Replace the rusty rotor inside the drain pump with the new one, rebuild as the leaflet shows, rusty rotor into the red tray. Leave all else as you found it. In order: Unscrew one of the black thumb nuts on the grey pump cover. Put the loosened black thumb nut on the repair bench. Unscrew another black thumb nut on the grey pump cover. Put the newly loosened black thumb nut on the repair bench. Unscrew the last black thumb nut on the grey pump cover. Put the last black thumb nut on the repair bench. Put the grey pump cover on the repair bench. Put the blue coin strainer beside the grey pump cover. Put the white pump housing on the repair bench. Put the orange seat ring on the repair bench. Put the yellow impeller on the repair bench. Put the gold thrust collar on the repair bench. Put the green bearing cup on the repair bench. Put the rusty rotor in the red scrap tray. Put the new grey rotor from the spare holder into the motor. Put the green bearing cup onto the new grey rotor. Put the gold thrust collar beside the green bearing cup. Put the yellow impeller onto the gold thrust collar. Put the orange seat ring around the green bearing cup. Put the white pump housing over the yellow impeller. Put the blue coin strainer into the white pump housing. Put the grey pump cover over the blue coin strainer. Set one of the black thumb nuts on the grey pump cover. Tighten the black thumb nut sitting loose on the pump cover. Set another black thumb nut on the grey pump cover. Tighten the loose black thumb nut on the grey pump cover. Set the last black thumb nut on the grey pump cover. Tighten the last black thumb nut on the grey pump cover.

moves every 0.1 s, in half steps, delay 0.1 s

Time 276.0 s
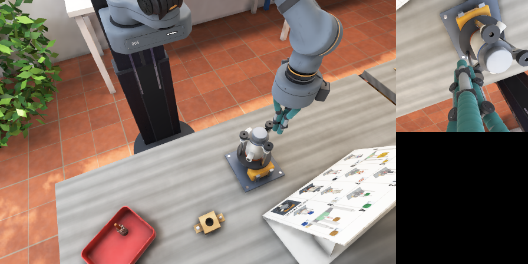C554 R552639351501600500427500431002e512536385

R534502512
R542502546
R515500568
R467496576
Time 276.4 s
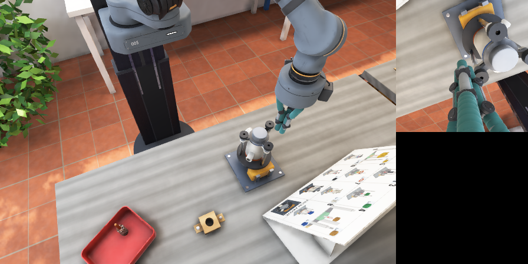C554 R558640357500600500428500431002e516536390

R434496551
R422498507
R440502483
R472502486
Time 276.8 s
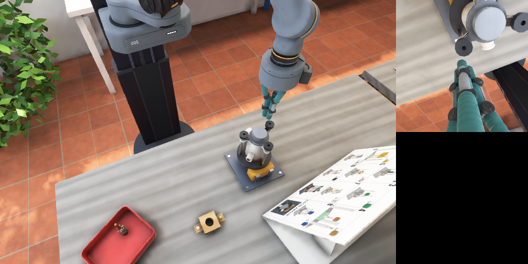C554 R544639365501600499427500431002e508526392

hold
R502500502
hold
hold
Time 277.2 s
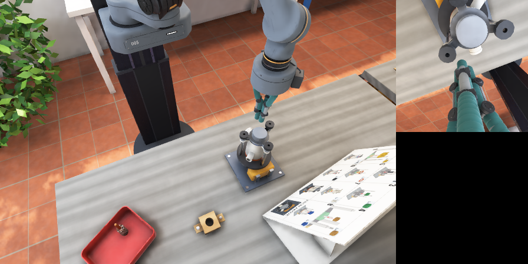C554 R543640364500600500427500431002e508527392

hold
R500500498
hold
hold
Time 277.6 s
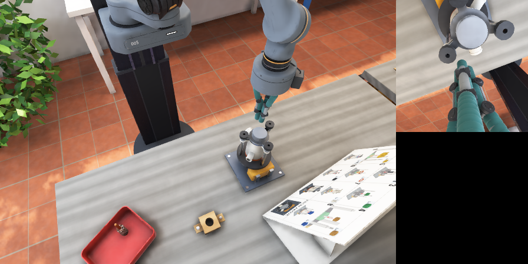C554 R543640364500600500427500431002e508527392

R502500482
R506500468
R510502488
R518502514
